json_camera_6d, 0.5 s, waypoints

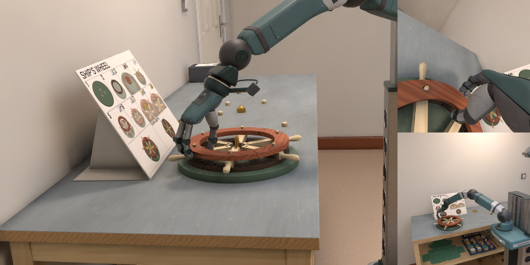R 1 39 1267, 2 93 35, -86 20 -48, 45, tips 15 17 124, 24 77 126, 7 77 125. Base. Camera 417, -7 -97 -25
{"arm": {"position": [0.001, 0.039, 1.267], "rotation": [0.517, 0.292, -0.805, -0.855, 0.204, -0.476], "gripper": 0.045, "thumb": [0.015, 0.017, 0.124], "index": [0.024, 0.077, 0.126], "middle": [0.007, 0.077, 0.125]}, "base": [0.000, 0.000, 0.000]}

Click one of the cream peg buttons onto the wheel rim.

{"arm": {"position": [0.007, -0.013, 1.269], "rotation": [0.502, 0.292, -0.814, -0.864, 0.197, -0.462], "gripper": 0.045, "thumb": [0.015, 0.017, 0.124], "index": [0.024, 0.077, 0.126], "middle": [0.006, 0.077, 0.125]}, "base": [0.000, 0.000, -0.001]}
